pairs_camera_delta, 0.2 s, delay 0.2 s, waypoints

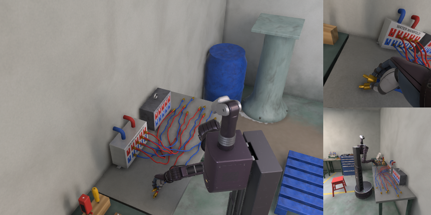R -30 456 1757, -25 88 41, -56 -48 68, 12, tips 12 25 104, 20 50 106, 5 50 105, -9 36 47, -18 35 43. Base. Camera 1508, -3 -78 -62

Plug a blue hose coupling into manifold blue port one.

position x=-69 y=-14 z=+20 rotation rx=-2.5 ry=+14.6 rz=+10.0 grip=-11 thumb thumb_x=+4 thumb_y=+20 thumb_z=-6 index index_x=-2 index_y=-10 index_z=-4 middle middle_x=-1 middle_y=-9 middle_z=-4 ring ring_x=+1 ring_y=-1 ring_z=+0 little little_x=+0 little_y=+0 little_z=+0 | base forward=+0 left=+0 turn_left=+0.0
